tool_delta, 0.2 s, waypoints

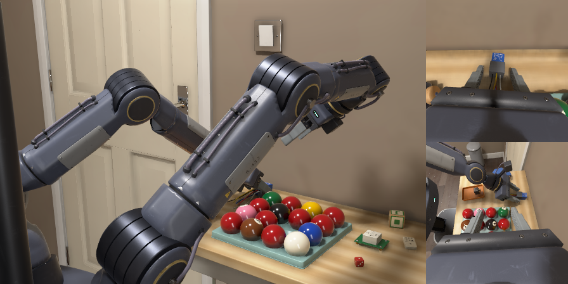R 189 273 1099, -59 67 45, 61 0 80, 60. L 121 466 1279, 54 63 56, 72 0 -70, 58. Base. Camera 492, 0 25 97, 100 1 0

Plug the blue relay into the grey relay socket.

R500500500 L505500467 B500500500
